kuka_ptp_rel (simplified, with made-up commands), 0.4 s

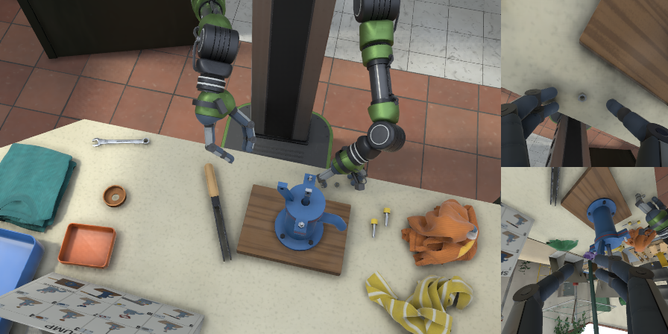R joints -20 -11 125 -21 -60 -100, 517 -52 326, 48 53 -71, -74 67 0, 30, tips 0 -24 146, 12 23 147, -12 23 146. L joints 14 -10 82 48 -71 85, 400 210 22, 3 -8 -100, 41 -91 9, 67, tips 0 40 141, 12 -46 142, -12 -44 142. Torso joints 831. Camera 1038 64 1277, -45 -8 -89, -18 98 1

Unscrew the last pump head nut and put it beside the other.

R: PTP_REL {A1 0.01, A2 0.09, A3 -0.10, A4 0.02, A5 -0.01, A6 -0.02}
R: GRIP(30.1)
L: PTP_REL {A1 0.20, A2 -3.03, A3 18.54, A4 -2.26, A5 -11.06, A6 11.16}
L: GRIP(74.6)
L: SET_thumb({thumb_x 0.0, thumb_y 3.6, thumb_z 1.0})
L: SET_index({index_x 0.0, index_y -0.3, index_z 0.9})
L: SET_middle({middle_x 0.0, middle_y -1.9, middle_z 0.9})
